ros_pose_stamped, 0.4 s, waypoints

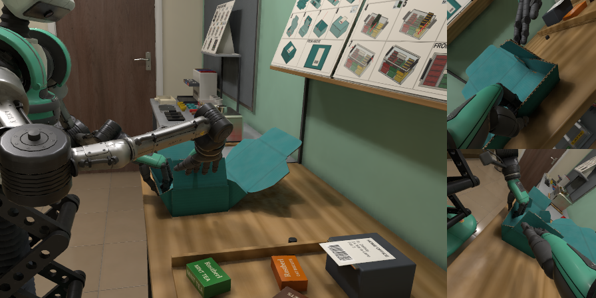R 463 -214 104, 0 1 -100, 3 100 1, 29, tips 56 104 74, 26 140 101, 3 155 100, -17 141 102, -39 119 90. L 397 -1 28, 25 -2 -97, -94 25 -25, 0, tips 15 -40 124, 20 -55 125, 4 -50 125, -12 -45 119, -28 -50 109. Base. Camera 312 -1041 459, 24 93 -28, 97 -24 3
right_pose: {position: {x: 0.4633, y: -0.2143, z: 0.1041}, orientation: {x: 0.015, y: 1.000, z: 0.003, w: 0.000}}
right_gripper: {position: 0.0286}
right_thumb: {thumb_x: 0.0560, thumb_y: 0.1040, thumb_z: 0.0741}
right_index: {index_x: 0.0265, index_y: 0.1405, index_z: 0.1008}
right_middle: {middle_x: 0.0031, middle_y: 0.1546, middle_z: 0.1001}
right_ring: {ring_x: -0.0169, ring_y: 0.1415, ring_z: 0.1019}
right_little: {little_x: -0.0394, little_y: 0.1194, little_z: 0.0896}
left_pose: {position: {x: 0.3970, y: -0.0011, z: 0.0283}, orientation: {x: -0.606, y: 0.785, z: -0.085, w: 0.094}}
left_gripper: {position: 0.0000}
left_thumb: {thumb_x: 0.0150, thumb_y: -0.0401, thumb_z: 0.1237}
left_index: {index_x: 0.0202, index_y: -0.0548, index_z: 0.1249}
left_middle: {middle_x: 0.0039, middle_y: -0.0505, middle_z: 0.1252}
left_ring: {ring_x: -0.0116, ring_y: -0.0450, ring_z: 0.1194}
left_little: {little_x: -0.0279, little_y: -0.0503, little_z: 0.1094}
base: {forward: 0.0000, left: 0.0000, turn_left: 0.000}

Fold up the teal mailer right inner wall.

right_pose: {position: {x: 0.4629, y: -0.3074, z: 0.1402}, orientation: {x: 0.014, y: 1.000, z: 0.000, w: -0.002}}
right_gripper: {position: 0.0294}
right_thumb: {thumb_x: 0.0560, thumb_y: 0.1042, thumb_z: 0.0742}
right_index: {index_x: 0.0263, index_y: 0.1431, index_z: 0.0973}
right_middle: {middle_x: 0.0047, middle_y: 0.1535, middle_z: 0.1020}
right_ring: {ring_x: -0.0179, ring_y: 0.1450, ring_z: 0.0973}
right_little: {little_x: -0.0402, little_y: 0.1226, little_z: 0.0853}
left_pose: {position: {x: 0.3980, y: 0.0002, z: 0.0220}, orientation: {x: -0.607, y: 0.785, z: -0.080, w: 0.090}}
left_thumb: {thumb_x: 0.0132, thumb_y: -0.0643, thumb_z: 0.1125}
left_index: {index_x: 0.0199, index_y: -0.0408, index_z: 0.1188}
left_middle: {middle_x: 0.0040, middle_y: -0.0442, middle_z: 0.1219}
left_ring: {ring_x: -0.0119, ring_y: -0.0446, ring_z: 0.1197}
left_little: {little_x: -0.0277, little_y: -0.0511, little_z: 0.1094}
base: {forward: 0.0000, left: 0.0002, turn_left: 0.000}
